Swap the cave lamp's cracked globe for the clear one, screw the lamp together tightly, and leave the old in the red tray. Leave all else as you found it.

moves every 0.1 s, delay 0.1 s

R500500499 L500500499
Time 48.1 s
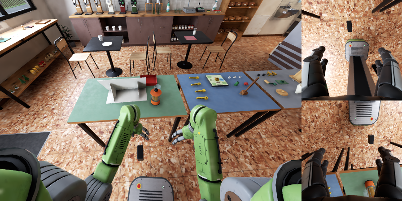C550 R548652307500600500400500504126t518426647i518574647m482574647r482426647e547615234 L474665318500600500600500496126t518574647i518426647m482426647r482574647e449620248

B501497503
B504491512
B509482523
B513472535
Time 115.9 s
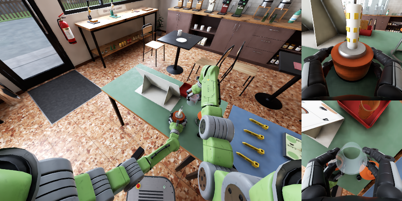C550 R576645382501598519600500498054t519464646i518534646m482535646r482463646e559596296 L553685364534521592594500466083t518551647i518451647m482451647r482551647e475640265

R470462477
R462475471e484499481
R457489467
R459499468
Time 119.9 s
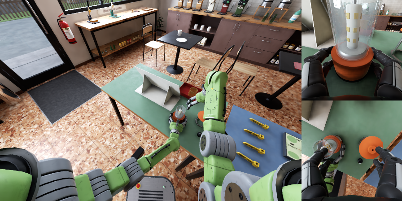C550 R583650359500600506599501486118t519433647i518567647m482567647r482433647e561604284 L553684364534521592594500466083t518551647i518451647m482451647r482551647e475639265

R544528491496505499500
R526517494497503499500
R508505497
hold
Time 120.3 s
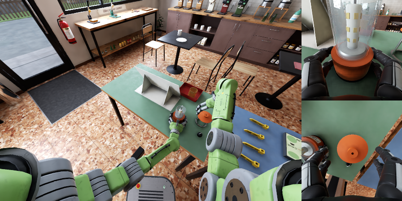C550 R598659356499600499598501481118t519433647i518567647m482567647r482433647e567606286 L552684364534521592594500466083t518551647i518451647m482451647r482551647e474639265

hold
R498499500
hold
hold
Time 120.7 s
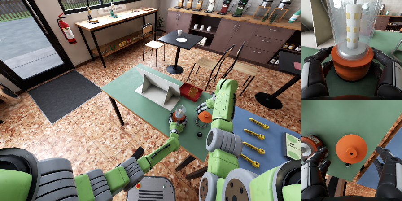C550 R598659356500600500598500481118t519433647i518567647m482567647r482433647e567606286 L553684364534521592594500466083t518551647i518452647m482451647r482551647e475639265

R499499500
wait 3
R498506499t500506500i500495500m500495500r500505500
R498513499
R499515499i500495500
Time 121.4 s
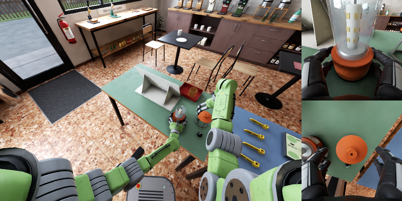C550 R598661356500600500598500481113t519436647i518565647m482565647r482435647e567607286 L553684364534521592594500466083t518551647i518452647m482451647r482551647e475639265

R499515499i500495500m500496500r500504500
R499515498t500501500i500495500m500496500r500504500
R499514498t500501500i500495500m500496500r500504500
R499508499t500503500i500495500m500496500r500505500
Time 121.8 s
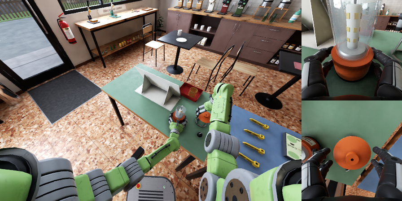C550 R598668356500600499598500481104t519439647i518559647m482560647r482440647e566610286 L553684364534521592594500466083t518551647i518452647m482451647r482551647e475639265

Rt500503500i500495500m500495500r500505500
Rt500503500i500495500r500505500
Rt500503500i500495500m500495500r500505500
Rt500503500i500501500m500495500r500505500
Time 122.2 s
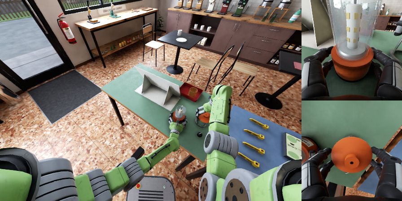C550 R598670356500600500598500481094t519443647i518554647m482555647r482446647e566611286 L552684364534521592594500466083t518551647i518451647m482451647r482551647e475639265

Rt500504500m500501500r500499500
Rt500504500m500501500r500499500
Rt499500500i500499500m500498500r500502500
Rt500503500i500492500m500490500r500509500
R499498499t500507500i500485500m500483500r500515500
R499493499t500511500i500482500m500480500r500518500
R499486499i500484500m500482500
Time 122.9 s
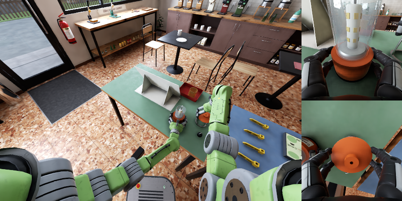C550 R597669356500600500598500481090t519446647i518552646m482553646r482447646e566611285 L552684364534521592594500466083t518551647i518451647m482451647r482551647e475639265

R496473500500501500500r500518500
R491461501
R481453503500502500500
R470451504500503500500
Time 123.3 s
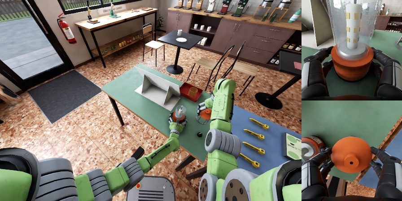C550 R593654357500600500598500479089t519446646i518552646m482553646r482447646e565604286 L552684364534521592594500466083t518551647i518451647m482451647r482551647e475639265

R465451506500504500500e488472505
R464451506500504500500e488467506 Le500502500
R465451506499504500500e488469508
R464452505499504501500
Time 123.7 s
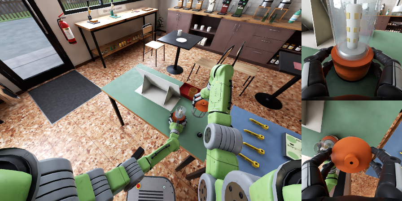C550 R579634359501600500596499473089t519446646i518552646m482553646r482447646e559593288 L553685364534521592594500466083t518551647i518452647m482451647r482551647e475639265

R462454507500504501500
R458463507500504500500
R451482508500505500500
R449499508499506501500
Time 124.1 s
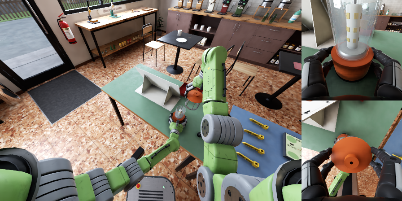C550 R564620363501600501595500468089t519446646i518552646m482553646r482447646e554584290 L553685364534521592594500466083t518551647i518452647m482451647r482551647e475639265

R467503505
R488500501
R499499498501500500500
hold
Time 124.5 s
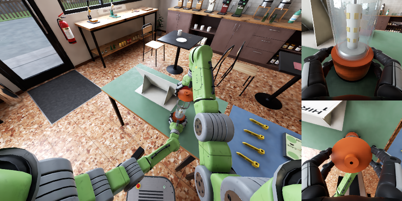C550 R552621364500600500593500464089t519446646i518552646m482553646r482447646e549584292 L553685364534521592594500466083t518551647i518452647m482451647r482551647e475639265

R500498499
R499501500 Lt500476497i499542492m499542492r499454492
R499513499
R500524498
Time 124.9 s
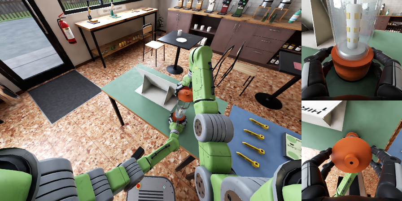C550 R553624365500600500593500464089t519446646i518552646m482553646r482447646e549587292 L553685364534521592594500466083t518551647i518452647m482451647r482551647e475639265

R500527498 Li499542492m499542492r499455493
R500524499
R499519499e500513498
R499516499e500508497 Lt500477498i499541492m499541492r499456493
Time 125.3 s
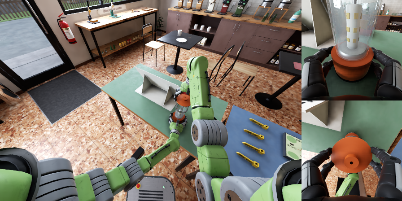C550 R553635364500600500593500464089t519446646i518552646m482553646r482447646e549595291 L553685364533521592594500466083t518551646i518452647m482451647r482551647e475639265

R499517498e500508497
R500518499
R500520499
R499522499 Li499540493m499540493r499456493
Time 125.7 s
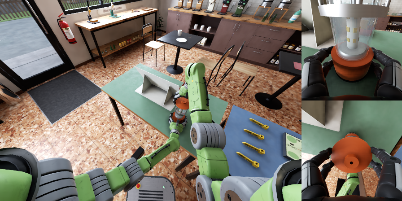C550 R553643364500600500593500464089t519446646i518552646m482553646r482447646e549599290 L553685364534521592594500466083t518551646i518452647m482451647r482551647e475639265

R499520499
R499515499
R499512499
R499512499
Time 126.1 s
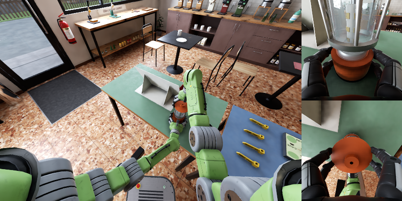C550 R553651364500600500593500464089t519446646i518552646m482553646r482447646e549604289 L553685364534521592594500466083t518551646i518451647m482451647r482551647e475639265

R499513499
R499512499
R499507499 Li499541492m499541492r499456493
hold
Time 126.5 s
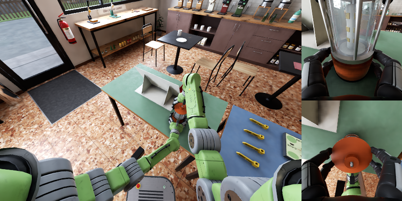C550 R553657364500600500593500464089t519446646i518552646m482553646r482447646e549607288 L553685364534521592594500466083t518551646i518451647m482451647r482551647e475639265

hold
R499500499t500508501i500489501m500487501r500513501 Li499541493m499540493r499456493
Rt500503500i500496500m500496500r500504500
Rt500499500i500501500m500501500r500499500
R499499499t500498500i500501500m500501500r500499500
Rt500498500i500501500m500501500r500498500 Li499541492m499541492r499456493
R499497499t500498500i500502500m500502500r500498500
R499491499t500495500i500506500m500505500r500494500
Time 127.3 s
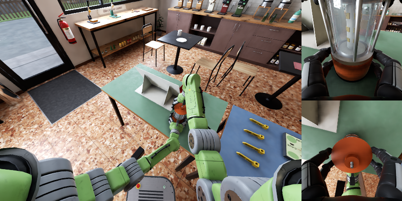C550 R553657364500600500593500464094t519444647i518554646m482555646r482445646e549607288 L553685364534521592594500466083t518551646i518452647m482451647r482551647e475639265

R499484499i500507500m500506500
R499470499t500497500i500505500m500504500r500496500
R499460499i500502500m500501500 Li499541492m499540492r499456493
R499472499 Li499541492m499540492r499456493
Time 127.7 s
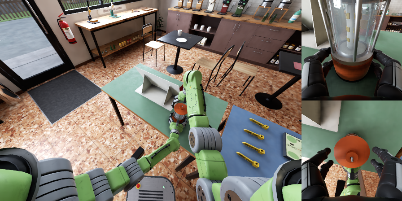C550 R553649364500600500593500464104t519440647i518560647m482560646r482440646e549604289 L553685364534521592594500466083t518551646i518452647m482451647r482551647e475639265

R500490499 Li499541492m499540492r499456493
Li499541492m499540492r499456493
Li499540493m499540493r499456493
R499499499 Li499540493m499540493r499457493
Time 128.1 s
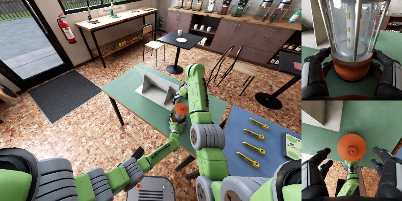C550 R553642364500600500593500464105t519440647i518560647m482560646r482440646e549599289 L553685364534521592594500466083t518551646i518452647m482451647r482551647e475639265

Li499540493m499540493r499457493
Li499541492m499540492r499456493
R500499498 Li499541492m499540492r499456493
Li499541492m499540492r499456493
R499499499 Li499540493m499540493r499457493
R499499499 Li499540493m499540493r499457493
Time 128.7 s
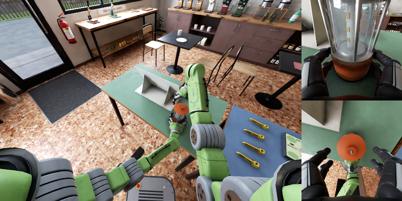C550 R553642364500600500593500464105t519440647i518560647m482560646r482440646e549599289 L553685364534521592594500466083t518551646i518451647m482451647r482551647e475639265

Li499540493m499540493r499457493
R504498495500501500500t500507500i500494500m500494500r500506500 Li499541492m499540492r499457493
R511496487500503500500t500512500i500489500m500488500r500512500 Li499541492m499540492r499456493
R517494481500505500500t500512500i500488500m500487500r500512500 Li499540492m499540492r499456493
R519493479500506500500i500488500m500487500r500512500 Li499540493m499540493r499457493
